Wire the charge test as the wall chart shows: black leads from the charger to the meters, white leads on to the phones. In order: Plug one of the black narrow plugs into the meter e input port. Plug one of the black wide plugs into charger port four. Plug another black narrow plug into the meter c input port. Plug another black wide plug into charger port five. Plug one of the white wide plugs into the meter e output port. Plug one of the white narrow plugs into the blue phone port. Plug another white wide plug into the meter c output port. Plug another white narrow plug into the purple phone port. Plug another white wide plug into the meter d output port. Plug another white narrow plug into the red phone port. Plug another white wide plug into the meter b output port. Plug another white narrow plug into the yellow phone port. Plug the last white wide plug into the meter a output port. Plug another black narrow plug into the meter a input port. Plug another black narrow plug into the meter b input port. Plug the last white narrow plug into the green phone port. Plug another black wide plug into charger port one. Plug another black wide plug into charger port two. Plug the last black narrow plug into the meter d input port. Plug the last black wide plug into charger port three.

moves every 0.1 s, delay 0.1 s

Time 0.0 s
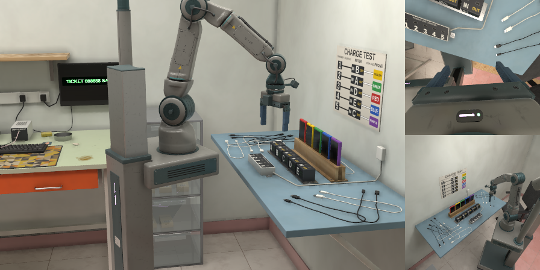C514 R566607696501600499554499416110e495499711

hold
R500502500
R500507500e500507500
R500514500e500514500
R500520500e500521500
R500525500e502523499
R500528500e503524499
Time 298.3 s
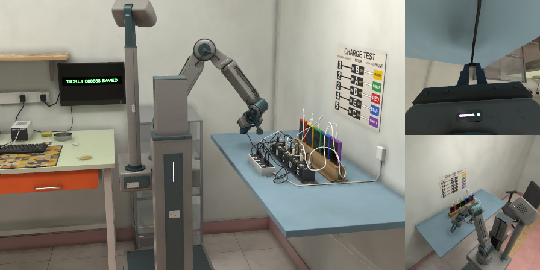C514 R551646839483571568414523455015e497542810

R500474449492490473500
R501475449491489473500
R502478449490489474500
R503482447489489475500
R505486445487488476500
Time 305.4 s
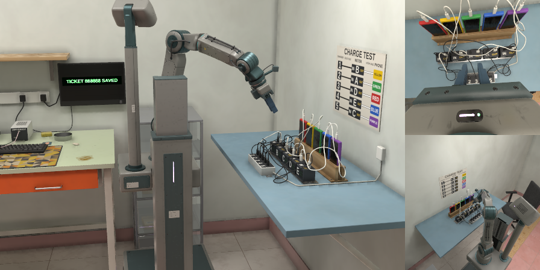C514 R575603755551586509517500401023e476536801

done
